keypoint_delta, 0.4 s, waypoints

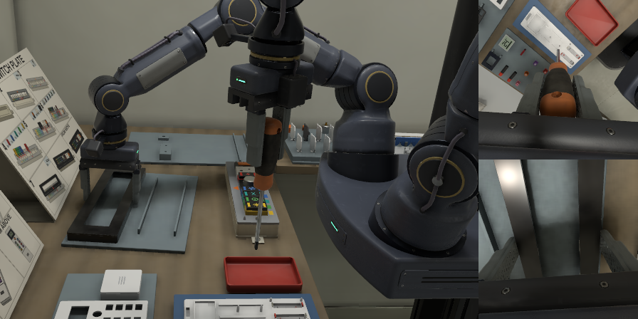R -239 504 956, 0 100 0, -100 0 0, 94. L 54 249 626, 0 100 1, 73 -1 69, 33. Base. Camera 529, 3 38 92, 100 -7 0

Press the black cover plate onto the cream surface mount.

R501474501490500499510500499 L500500500476500477524499523
